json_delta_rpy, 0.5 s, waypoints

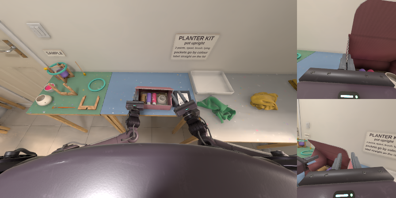R 442 -158 219, 91 40 11, 37 -90 22, 29. L 519 82 121, 100 -4 6, -5 -100 2, 2. Base. Head 0 58. Camera 120 -2 686, 53 0 -85, 0 -100 0

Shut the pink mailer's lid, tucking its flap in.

{"right": {"position": {"x": 19.9, "y": 60.0, "z": 60.0}, "rotation": {"roll": -9.7, "pitch": 10.9, "yaw": 28.6}, "grip": 0.42}, "left": {"position": {"x": 1.0, "y": 0.0, "z": -3.9}, "rotation": {"roll": 0.0, "pitch": 1.3, "yaw": -0.2}}, "base": {"forward": 0.4, "left": 0.1, "turn_left": 0.0}}
